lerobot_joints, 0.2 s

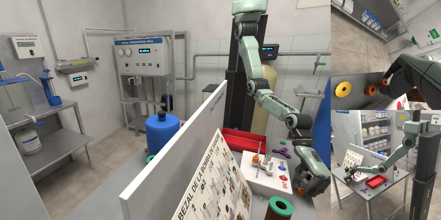R joints -28 34 53 -8 -46 -21, 739 324 30, 25 -25 -93, 71 71 0, 8, tips 20 37 149, 21 74 150, 8 53 79, -14 50 72. Torso joints 704. Base. Camera 1379 108 576, -80 -46 -38, -48 88 -5
{"j1.pos": -28.1, "j2.pos": 34.1, "j3.pos": 53.5, "j4.pos": -7.8, "j5.pos": -46.3, "j6.pos": -20.7, "grip.pos": 7, "thumb_x.pos": 19.7, "thumb_y.pos": 36.5, "thumb_z.pos": 148.5, "index_x.pos": 20.9, "index_y.pos": 73.9, "index_z.pos": 150.4, "middle_x.pos": 8.2, "middle_y.pos": 52.9, "middle_z.pos": 79.5, "ring_x.pos": -13.5, "ring_y.pos": 49.6, "ring_z.pos": 71.5, "t1.pos": 704.3, "forward.pos": 0.0, "left.pos": 0.0, "turn_left.pos": 0.0}

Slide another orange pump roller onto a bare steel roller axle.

{"j1.pos": -27.5, "j2.pos": 34.6, "j3.pos": 56.0, "j4.pos": -6.0, "j5.pos": -50.3, "j6.pos": -20.9, "grip.pos": 0, "thumb_x.pos": 20.7, "thumb_y.pos": 50.2, "thumb_z.pos": 144.5, "index_x.pos": 22.9, "index_y.pos": 60.0, "index_z.pos": 146.3, "middle_x.pos": 8.2, "middle_y.pos": 52.9, "middle_z.pos": 76.5, "ring_x.pos": -13.5, "ring_y.pos": 50.0, "ring_z.pos": 69.3, "t1.pos": 704.3, "forward.pos": 0.2, "left.pos": -0.3, "turn_left.pos": 0.0}
